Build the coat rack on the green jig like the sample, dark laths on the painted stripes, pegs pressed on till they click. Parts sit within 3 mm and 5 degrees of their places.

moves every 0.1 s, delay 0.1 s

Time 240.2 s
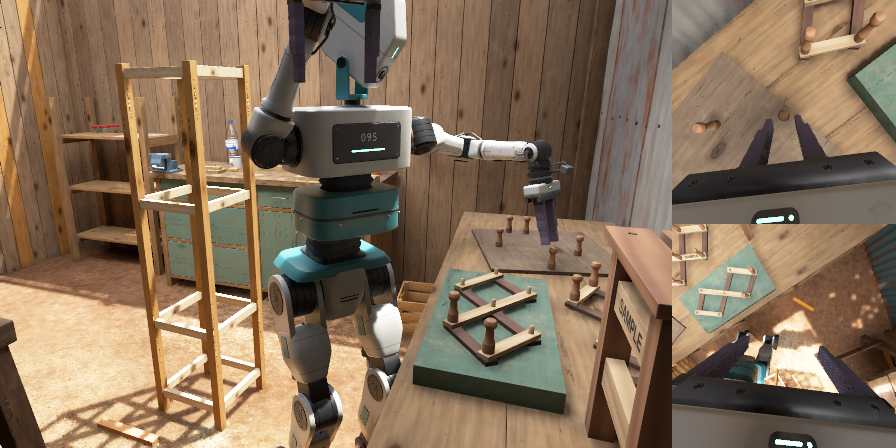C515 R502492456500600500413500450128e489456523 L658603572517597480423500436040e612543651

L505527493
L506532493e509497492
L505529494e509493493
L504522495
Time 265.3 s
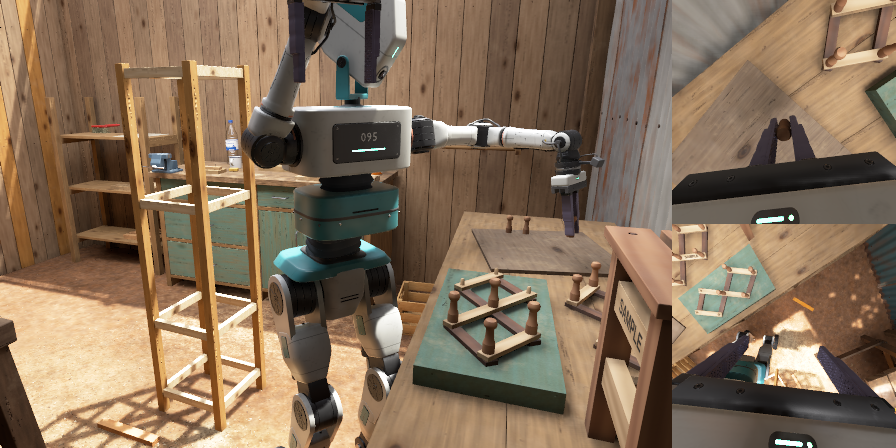C515 R502492456500600500413500450128e489456523 L675597573512598487425501433022e622531643

L451496458499509501500
L450498460499509501500
L449499462499509501500
L448499464500509501500
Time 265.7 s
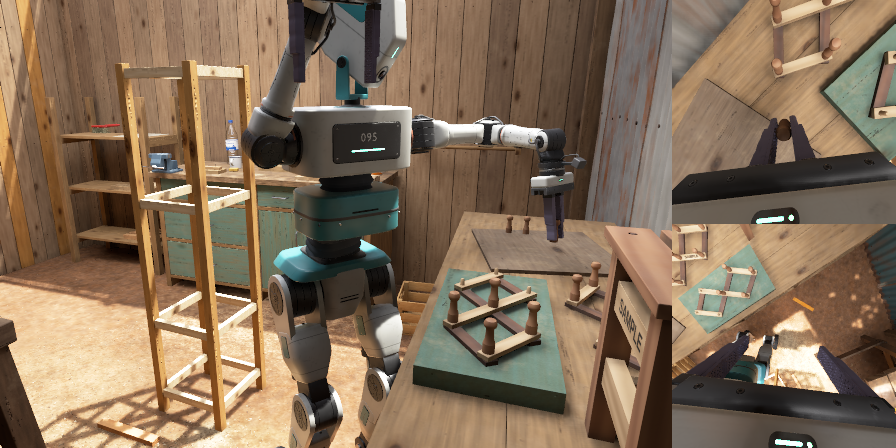C515 R502492456500600500413500450128e489456523 L651595553510598486416501446022e627529637

L446499466500509501500
L445500468500509501500
Re501500500 L444501469499509501500e515491463
L444501471499509501500
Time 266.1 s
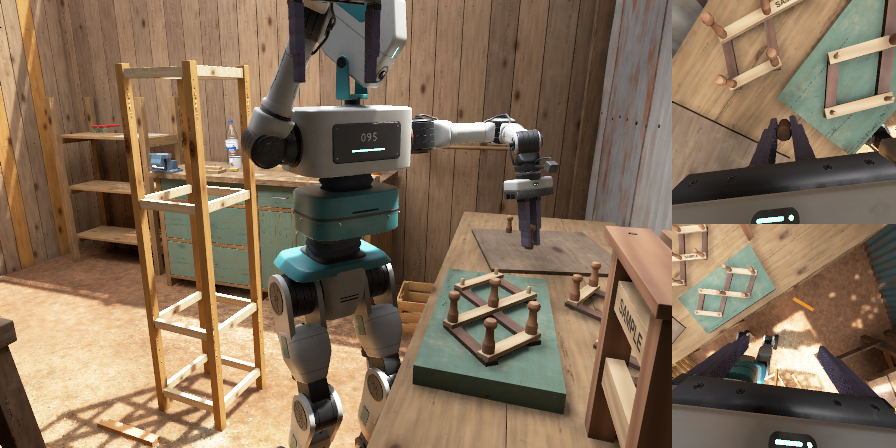C515 R502492456500600500413500450128e489456523 L627595538508599485409501458022e634527624

L443499474500509500500
L441500476500509501500
L441500477500509501500e506489442
L442500479500509501500e501490439
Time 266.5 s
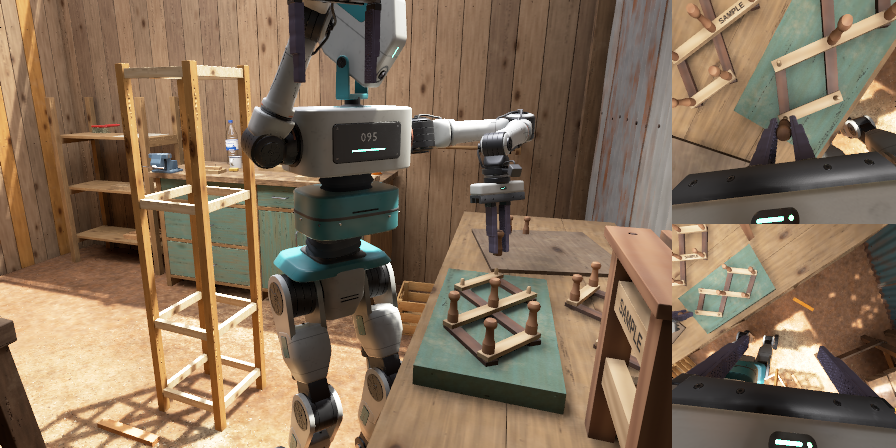C515 R502492456500600500413500450128e489456523 L602595526506599484405501470022e640522603

L446501483499508501500e494492441
L453503487499507501500
L468509491500505501500
L482514495500503501500
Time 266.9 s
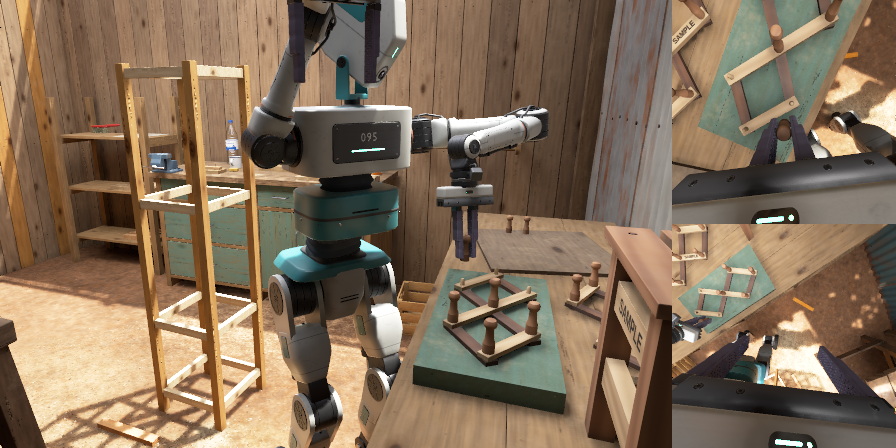C515 R502492456500600500413500450128e489457523 L580596519504598483402500481022e638518577

L493511498
hold
hold
hold
